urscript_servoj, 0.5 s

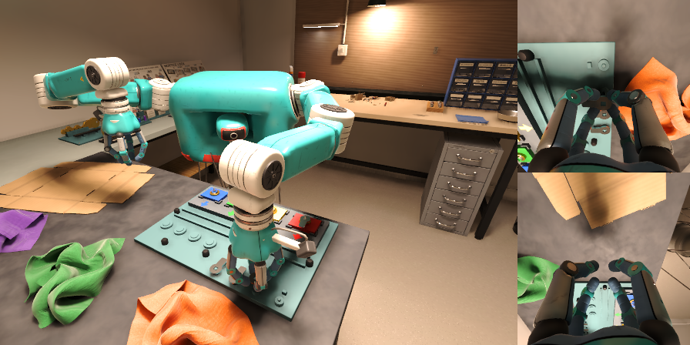R joints 93 58 -59 114 104 -101 -40, 409 -175 942, 0 -1 -100, -47 88 -1, 23, tips 0 -19 123, 19 0 123, 0 18 123, -19 0 124. L joints 90 33 -63 42 -97 95 54, 640 228 848, 0 -1 -100, 89 46 -1, 19, tips 0 15 123, 16 0 123, 0 -17 123, -16 0 123. Torso joints 305. Base. Camera 954 319 1221, -86 -22 -46, -23 97 -3
servoj([1.6159, 1.0040, -1.0291, 1.9811, 1.8176, -1.7641, -0.6958]) # right
rq_move(208) # right
set_thumb([0.000, -0.019, 0.123]) # right
set_index([0.019, 0.000, 0.123]) # right
set_middle([0.000, 0.018, 0.123]) # right
set_ring([-0.019, 0.000, 0.124]) # right
servoj([1.5650, 0.5798, -1.0945, 0.7377, -1.6919, 1.6667, 0.9401]) # left
rq_move(217) # left
set_thumb([0.000, 0.015, 0.123]) # left
set_index([0.016, 0.000, 0.123]) # left
set_middle([0.000, -0.017, 0.123]) # left
set_ring([-0.016, 0.000, 0.123]) # left
set_torso([0.305])
set_base([0.000, 0.000, 0.0000])

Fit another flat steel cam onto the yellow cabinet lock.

rq_move(207) # right
set_thumb([0.000, -0.018, 0.123]) # right
set_ring([-0.019, 0.000, 0.123]) # right
servoj([1.5180, 0.7526, -1.0771, 1.1431, -1.6337, 1.7188, 0.5083]) # left
rq_move(246) # left
set_thumb([0.000, 0.007, 0.119]) # left
set_index([0.003, 0.000, 0.116]) # left
set_middle([0.000, -0.003, 0.116]) # left
set_ring([-0.001, 0.000, 0.116]) # left
set_base([0.000, 0.000, 0.0001])
